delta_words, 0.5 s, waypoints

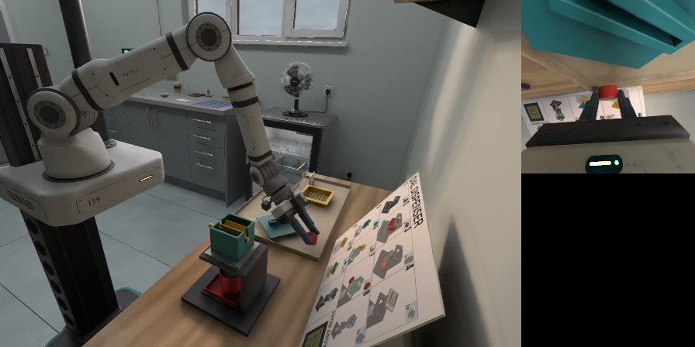R 159 457 595, 60 64 -47, 62 -1 78, 34. Base. Camera 1322, 2 42 91, 100 -4 0

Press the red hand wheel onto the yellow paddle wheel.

R left 90 up 80 near 10 tipaway 6 cw 21 tipright 14 close 34 B500500500
